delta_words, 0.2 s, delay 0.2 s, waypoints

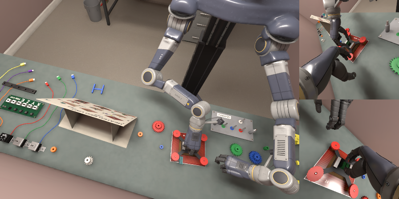R 247 849 180, 0 100 0, -14 0 -99, 22, tips 15 28 124, 24 65 125, 6 66 125, -10 41 63, -21 40 56. L 390 807 84, 0 100 0, 85 0 -53, 54, tips 15 -12 124, 24 -81 125, 6 -81 125, -10 -40 66, -21 -39 60. Base. Camera 921, 3 88 47, 100 -3 0

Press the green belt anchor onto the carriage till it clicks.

R up 1 ccw 1 open 8t500496500i500504500m500502500r500500502l500500502 L away 1 cw 1 open 1t500500500i500499500m500500500r500500500l501500499 B500499500
